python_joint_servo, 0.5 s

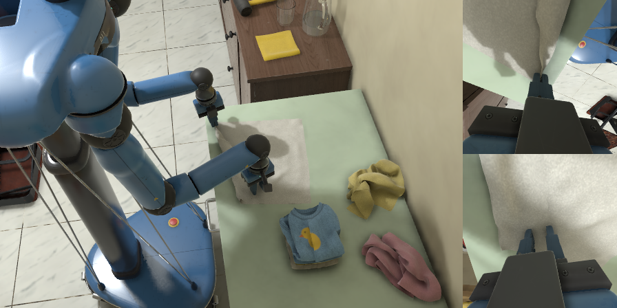R joints -23 3 93 0 -96 -88, 426 -67 814, 0 0 -100, 93 36 0, 24. L joints 2 -23 119 0 -90 -79, 312 225 825, 10 1 -99, -97 -23 -10, 2. Torso joints 735. Base. Camera 297 -898 2172, 4 58 -81, 99 -13 -5
right.servo_j([-0.407, 0.055, 1.626, 0.001, -1.681, -1.538])
right.gripper.move(0.024)
left.servo_j([0.039, -0.408, 2.081, -0.003, -1.573, -1.380])
left.gripper.move(0.002)
torso.move(0.735)
base.move(0.000, 0.000, 0.000)

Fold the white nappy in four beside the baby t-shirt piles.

right.servo_j([-0.407, 0.037, 1.646, 0.000, -1.684, -1.537])
right.gripper.move(0.010)
left.servo_j([0.040, -0.407, 2.081, -0.003, -1.574, -1.380])
left.gripper.move(0.000)
